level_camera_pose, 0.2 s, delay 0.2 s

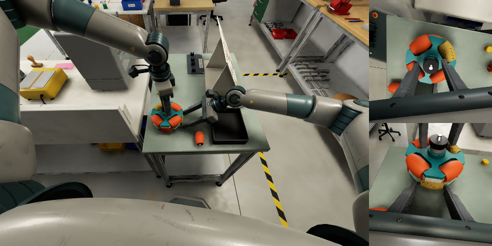R -2 565 398, -76 64 4, 5 0 100, 69. L -81 483 403, 0 100 0, -33 0 94, 56. Base. Head 8 56. Camera 589, 0 83 55, 100 0 0
R500641350424564504505500600069 L480621351500600500467500594056 B500500500 E500500

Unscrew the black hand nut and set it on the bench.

R499641350423564504505500600029 L480621351500600500467500594016
